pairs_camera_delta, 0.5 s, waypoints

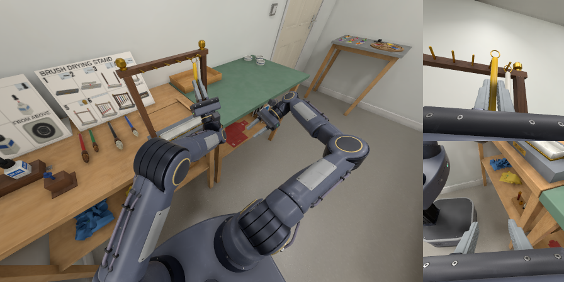R 206 -47 715, -74 62 26, -40 -72 57, 50. L -55 -224 544, -33 -93 -17, 87 -37 32, 11. Base. Camera 1381, 0 -66 -75

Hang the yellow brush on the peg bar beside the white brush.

R: position x=+0 y=+0 z=+0 rotation rx=+0.1 ry=+0.1 rz=-0.1 | L: position x=-15 y=-10 z=+13 rotation rx=-1.1 ry=+0.7 rz=-0.9 grip=-11 | base forward=+0 left=+0 turn_left=+0.0
